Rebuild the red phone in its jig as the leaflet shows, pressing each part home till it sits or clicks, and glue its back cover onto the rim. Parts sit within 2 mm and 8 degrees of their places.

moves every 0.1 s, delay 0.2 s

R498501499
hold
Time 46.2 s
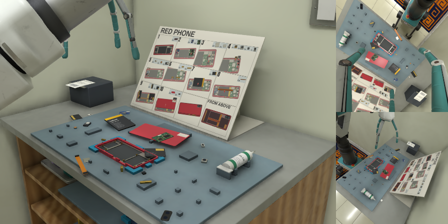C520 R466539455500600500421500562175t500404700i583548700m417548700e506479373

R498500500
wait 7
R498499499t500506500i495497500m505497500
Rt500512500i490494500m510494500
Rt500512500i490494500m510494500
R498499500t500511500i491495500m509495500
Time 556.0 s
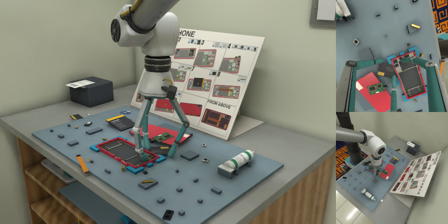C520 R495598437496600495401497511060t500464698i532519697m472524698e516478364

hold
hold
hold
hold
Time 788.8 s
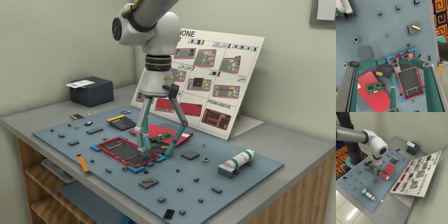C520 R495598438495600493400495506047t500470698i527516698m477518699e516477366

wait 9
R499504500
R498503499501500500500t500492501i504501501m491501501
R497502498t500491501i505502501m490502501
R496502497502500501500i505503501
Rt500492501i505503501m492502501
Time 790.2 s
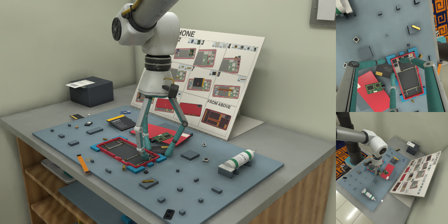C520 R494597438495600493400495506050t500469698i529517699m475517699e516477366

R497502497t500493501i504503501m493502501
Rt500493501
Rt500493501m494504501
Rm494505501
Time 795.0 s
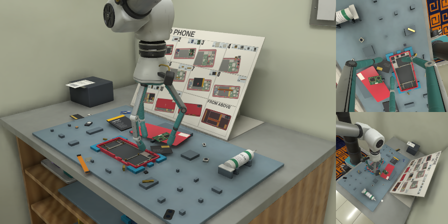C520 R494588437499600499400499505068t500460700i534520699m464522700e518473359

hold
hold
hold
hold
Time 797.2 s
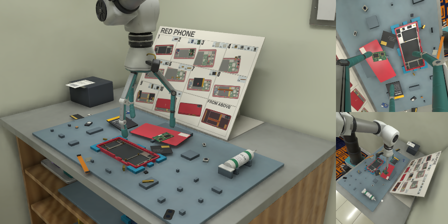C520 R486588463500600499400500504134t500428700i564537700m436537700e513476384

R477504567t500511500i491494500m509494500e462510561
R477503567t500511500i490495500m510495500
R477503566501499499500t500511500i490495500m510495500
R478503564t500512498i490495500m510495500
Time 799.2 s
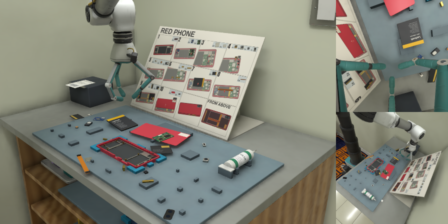C520 R468594515500600500400500502035t500476667i521512668m479512668e477486428

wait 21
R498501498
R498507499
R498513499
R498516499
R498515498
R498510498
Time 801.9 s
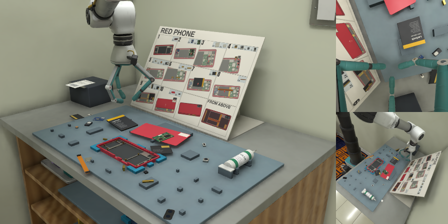C520 R468596515500600500400500502035t500476667i521512668m479512668e476487429

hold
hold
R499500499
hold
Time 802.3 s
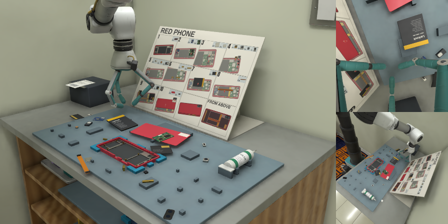C520 R468599515500600500400500502035t500476667i521512668m479512668e474490429

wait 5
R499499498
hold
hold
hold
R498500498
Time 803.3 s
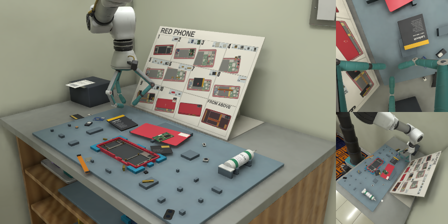C520 R469599515500600500400500502035t500476667i521512668m479512668e474490429

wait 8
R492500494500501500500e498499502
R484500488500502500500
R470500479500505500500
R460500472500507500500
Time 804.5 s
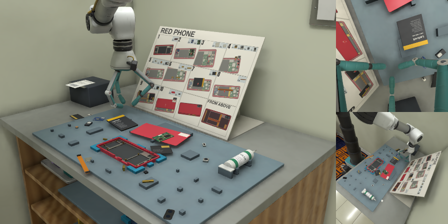C520 R468599514500600500400500503035t500476667i521512668m479512668e474489429

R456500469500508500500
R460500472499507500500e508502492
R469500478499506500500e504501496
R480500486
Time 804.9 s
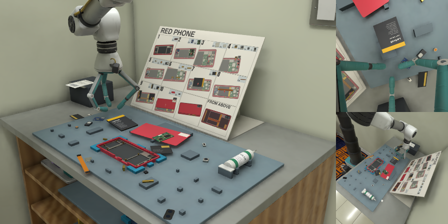C520 R456599506500600501401500510035t500476667i521512668m479512668e480488425

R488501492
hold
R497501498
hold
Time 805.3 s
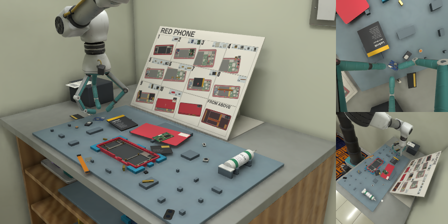C520 R449599501500600500401500515035t500476667i521512668m479512668e482488423

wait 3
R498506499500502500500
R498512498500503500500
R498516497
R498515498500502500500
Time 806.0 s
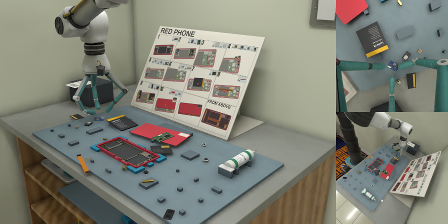C520 R449600501500600500401500515035t500476667i521512668m479512668e482489423

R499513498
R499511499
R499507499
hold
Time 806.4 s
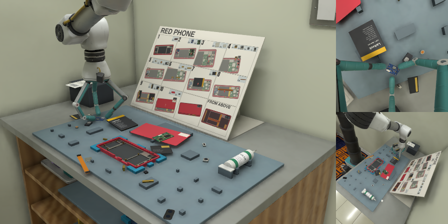C520 R449605500500600500402500518035t500476667i521512668m479512668e480492423

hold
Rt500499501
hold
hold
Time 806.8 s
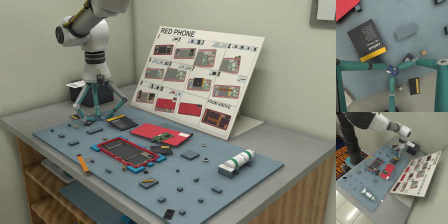C520 R449606500500600500402500518035t500476667i521512668m479512668e480493423

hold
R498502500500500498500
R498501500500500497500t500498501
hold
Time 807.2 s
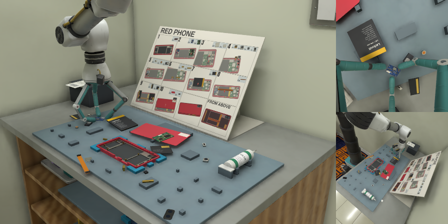C520 R449606500500600500402500518035t500476667i521512668m479512668e480493423

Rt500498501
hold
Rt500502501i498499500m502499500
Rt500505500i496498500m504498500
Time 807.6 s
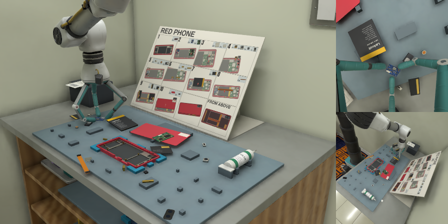C520 R449606500503600500402503518036t500475667i521512667m479512667e479492424

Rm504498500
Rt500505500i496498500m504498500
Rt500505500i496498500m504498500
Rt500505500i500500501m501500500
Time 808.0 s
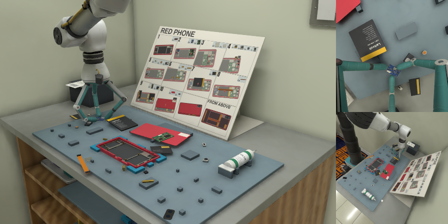C520 R449606500503600500402503518028t500479667i517510667m483510667e479492424

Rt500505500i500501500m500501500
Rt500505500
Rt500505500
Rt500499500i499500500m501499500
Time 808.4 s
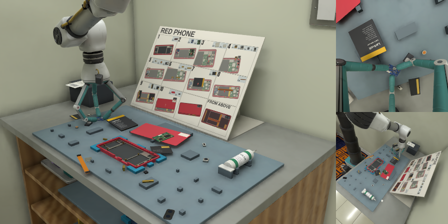C520 R449606500503600500402503518023t500485667i517510668m483510668e479492424

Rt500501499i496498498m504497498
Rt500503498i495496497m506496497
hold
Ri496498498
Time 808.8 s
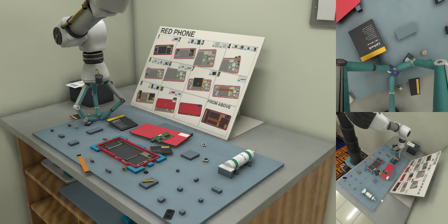C520 R449606501503600500402503518021t500486667i516510667m483509667e479492424

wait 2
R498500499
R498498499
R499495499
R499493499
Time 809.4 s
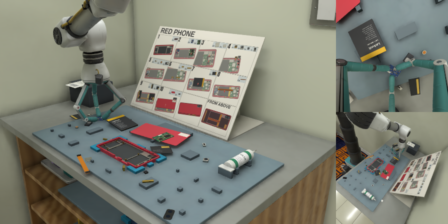C520 R449606501503600500402503518021t500487667i516509667m483509667e479492424

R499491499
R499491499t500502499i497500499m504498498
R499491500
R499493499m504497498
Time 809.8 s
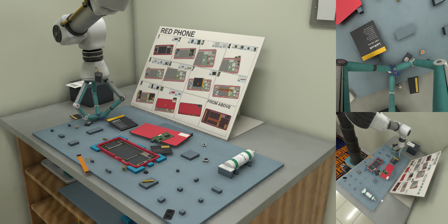C520 R449604500503600500402502518020t500488667i515508666m484509667e480491423

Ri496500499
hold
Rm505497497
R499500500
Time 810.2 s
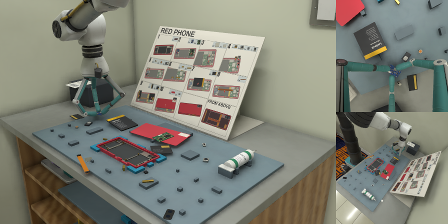C520 R449601500503600500402503518020t500487667i515509667m483509668e481490423

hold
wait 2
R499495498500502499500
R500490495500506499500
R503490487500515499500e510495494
